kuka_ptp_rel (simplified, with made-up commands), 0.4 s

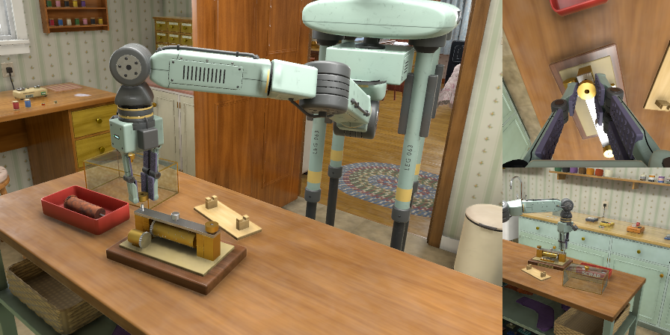R joints -7 112 94 66 -112 -95 -130, 773 -284 966, 0 0 -100, -94 33 0, 23. Torso joints 615. Base. Camera 1394 254 1331, -84 -41 -36, -44 90 2

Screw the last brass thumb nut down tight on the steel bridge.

PTP_REL {A1 0.10, A2 -0.09, A3 0.10, A4 -0.07, A5 0.05, A6 0.09, A7 -1.22}
GRIP(15.0)
